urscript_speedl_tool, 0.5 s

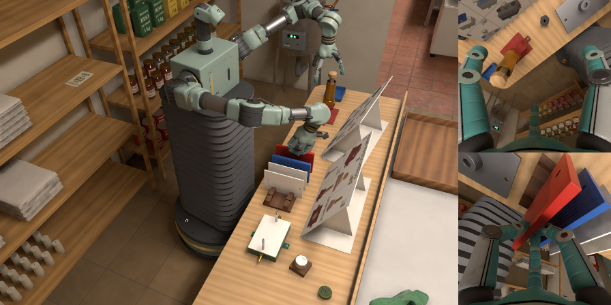R 226 1142 1267, -32 94 14, -41 0 -91, 5, tips 0 -17 146, 3 4 145, -7 5 144. L 390 960 1604, 0 100 0, -59 0 -81, 142, tips 0 82 147, 71 -41 147, -71 -41 147. Base. Camera 1278, -4 67 74, 100 5 0

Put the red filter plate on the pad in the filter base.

speedl(in_tool([-0.059, 0.042, -0.158, 0.27, 0.02, 0.12]), a=5) # right
rq_move(209) # right
set_thumb([0.000, 0.000, 0.000]) # right
set_index([0.000, 0.000, 0.000]) # right
set_middle([0.000, 0.000, 0.000]) # right
speedl(in_tool([0.000, 0.000, 0.000, 0.00, 0.00, 0.00]), a=5) # left
rq_move(0) # left
set_thumb([0.000, 0.000, 0.000]) # left
set_index([0.000, 0.000, 0.000]) # left
set_middle([0.000, 0.000, 0.000]) # left
set_base([0.000, 0.000, 0.000])
